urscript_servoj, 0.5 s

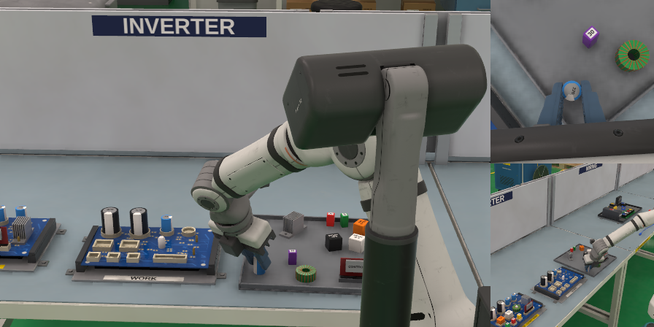R joints -41 22 102 -38 57 102, 537 260 833, 39 -34 -86, -65 -76 0, 20. Torso joints 277. Camera -789 309 1578, 92 -2 -38, -2 -100 0
servoj([-0.7102, 0.3921, 1.7802, -0.6563, 0.9897, 1.7873])
rq_move(208)
set_torso([0.277])

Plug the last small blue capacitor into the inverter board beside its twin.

servoj([-0.7094, 0.3738, 1.7622, -0.6462, 1.0010, 1.7324])
rq_move(254)
